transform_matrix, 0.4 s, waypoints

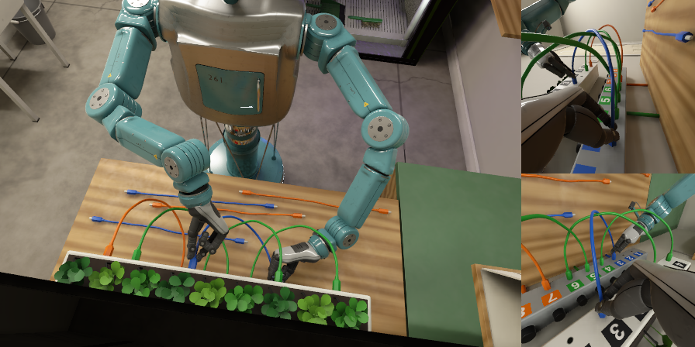R 649 21 293, 76 -31 -56, -1 87 -50, 0, tips 18 39 125, 17 56 127, 7 45 63. L 662 206 126, 79 -30 -53, 1 88 -48, 0, tips 14 -39 125, 18 -53 126, 6 -45 64. Base. Camera 765 156 975, -44 -3 -90, -14 99 3
right matrix: -0.646 -0.012 0.763 0.649 -0.388 0.866 -0.315 0.021 -0.657 -0.499 -0.565 0.293; gripper: 0.000; thumb: 0.018 0.039 0.125; index: 0.017 0.056 0.127; middle: 0.007 0.045 0.063
left matrix: -0.609 0.008 0.793 0.662 -0.374 0.879 -0.297 0.206 -0.699 -0.478 -0.532 0.126; gripper: 0.000; thumb: 0.014 -0.039 0.125; index: 0.018 -0.053 0.126; middle: 0.006 -0.045 0.064
base: 0.000 0.000 0.000

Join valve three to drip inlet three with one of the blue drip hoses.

right matrix: -0.642 0.001 0.767 0.651 -0.383 0.866 -0.322 0.019 -0.664 -0.501 -0.555 0.292; gripper: 0.003; thumb: 0.015 0.031 0.124; index: 0.015 0.063 0.125; middle: 0.006 0.043 0.074
left matrix: -0.606 0.009 0.795 0.660 -0.375 0.879 -0.296 0.206 -0.701 -0.477 -0.529 0.124; gripper: 0.003; thumb: 0.015 -0.031 0.125; index: 0.016 -0.062 0.126; middle: 0.006 -0.043 0.072
